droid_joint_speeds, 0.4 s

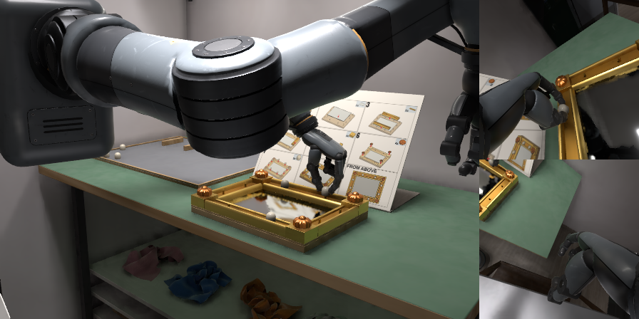R joints 4 82 13 100 84 -96 5, 455 -524 228, -43 -3 -90, 90 8 -43, 28, tips 17 16 108, 27 77 109, 6 44 74, -13 40 66. L joints 60 22 -59 77 62 -54 1, 639 -89 61, 0 -1 -100, -52 85 -1, 4, tips 17 -32 123, 25 -61 124, 6 -45 64, -14 -43 57. Torso joints 632. Base. Camera -112 -860 393, 53 81 -25, 84 -55 1

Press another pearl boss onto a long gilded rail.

[0.00, 0.00, 0.00, 0.00, 0.00, 0.00, 0.00, 0.70, 0.000, 0.000, 0.000, 0.000, 0.000, 0.000, 0.000, 0.000, 0.000, 0.000, 0.000, 0.000, -0.01, -0.01, -0.01, -0.02, -0.01, 0.02, -0.01, 1.00, 0.000, 0.000, 0.000, 0.000, 0.000, 0.000, 0.000, 0.000, 0.000, 0.000, 0.000, 0.000, 0.000, 0.000, 0.000, 0.000]
